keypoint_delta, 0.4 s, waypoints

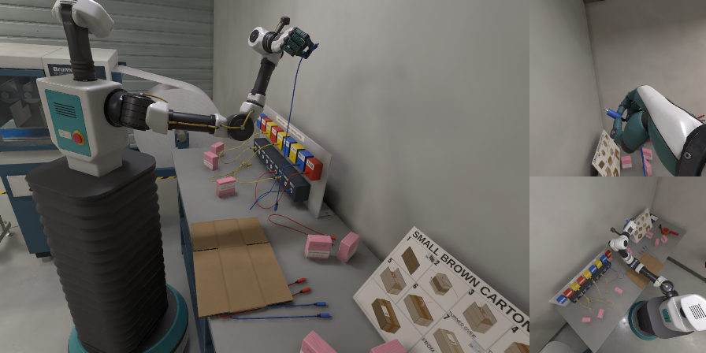R 153 72 954, 82 42 -39, -8 -59 -80, 0, tips 17 37 104, 19 57 107, 6 44 65, -10 41 58, -20 38 54. Base. Camera 764, 4 47 88, 100 -9 0

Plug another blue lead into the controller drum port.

R443477522499494492497494492t504523485i506477482m500500501r500500500l500500500 B500500500
